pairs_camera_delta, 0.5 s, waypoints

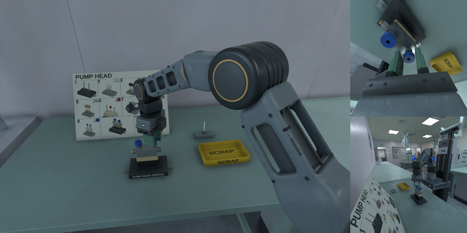R -76 80 698, 1 87 50, 44 -45 78, 30. Base. Camera 544, -2 -87 -49

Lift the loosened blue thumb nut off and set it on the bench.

position x=+0 y=+0 z=+0 rotation rx=+0.0 ry=-0.2 rz=-0.1 grip=-30 | base forward=+0 left=+0 turn_left=+0.0
